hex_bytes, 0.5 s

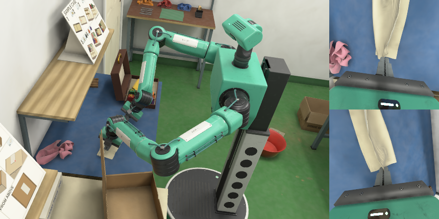R -87 1160 1360, -48 87 2, -84 -47 27, 2. L -144 1157 1148, -22 96 19, 93 27 -27, 2. Base. Camera 2007, 8 61 79, 99 -13 0

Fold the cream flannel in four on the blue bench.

850A5F63886683E812F958336425F5A0B86971CF88800800800
